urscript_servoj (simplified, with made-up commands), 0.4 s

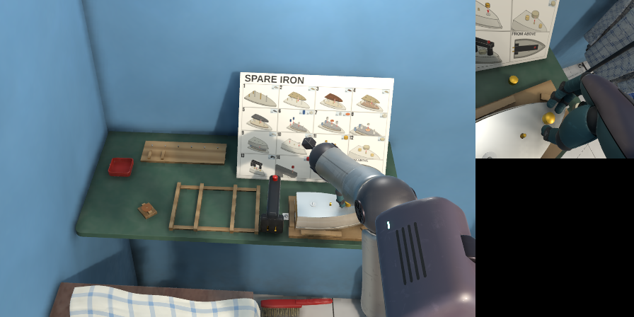R joints 1 12 -28 109 -36 55 93, 389 -274 924, 0 0 -100, -19 -98 -1, 26, tips 15 26 125, 24 68 125, 6 67 125, -10 40 66, -21 39 60. Torso joints 545. Base. Camera -202 623 2014, 56 -48 -67, -66 -75 0
servoj([0.0120, 0.2154, -0.4940, 1.8939, -0.6368, 0.9524, 1.6234])
rq_move(186)
set_thumb([0.015, 0.026, 0.125])
set_index([0.024, 0.068, 0.125])
set_middle([0.006, 0.067, 0.125])
set_ring([-0.010, 0.040, 0.066])
set_little([-0.021, 0.039, 0.060])
set_torso([0.545])
set_base([0.000, 0.000, 0.0000])

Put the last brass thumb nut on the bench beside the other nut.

servoj([0.0630, 0.5407, -0.5855, 1.5055, -0.2373, 1.5449, 2.1987])
rq_move(204)
set_thumb([0.015, 0.032, 0.125])
set_index([0.024, 0.063, 0.125])
set_middle([0.006, 0.063, 0.126])
